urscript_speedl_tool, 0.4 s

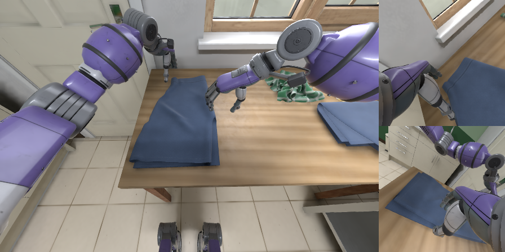R 108 302 290, -4 100 -2, -99 -4 13, 54, tips 15 12 124, 21 81 125, 4 81 126, -13 82 121. L -84 318 525, 3 100 1, -27 2 -96, 96, tips 15 9 124, 21 -101 126, 4 -102 125, -13 -103 122. Base. Head 0 54. Camera 1215, 0 81 58, 100 0 0

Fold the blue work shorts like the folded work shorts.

speedl(in_tool([-0.078, 0.025, 0.013, -0.04, 0.01, 0.39]), a=5) # right
rq_move(107) # right
set_thumb([0.000, 0.000, 0.000]) # right
set_index([0.000, 0.004, 0.000]) # right
set_middle([0.000, 0.004, 0.000]) # right
set_ring([0.000, 0.004, 0.000]) # right
speedl(in_tool([0.003, -0.008, 0.007, 0.02, 0.05, -0.07]), a=5) # left
rq_move(34) # left
set_thumb([0.000, -0.023, 0.004]) # left
set_index([0.000, 0.011, 0.002]) # left
set_middle([0.000, 0.007, 0.000]) # left
set_ring([0.000, 0.004, 0.000]) # left
set_base([0.000, 0.000, 0.000])
set_head([0.00, 0.00])
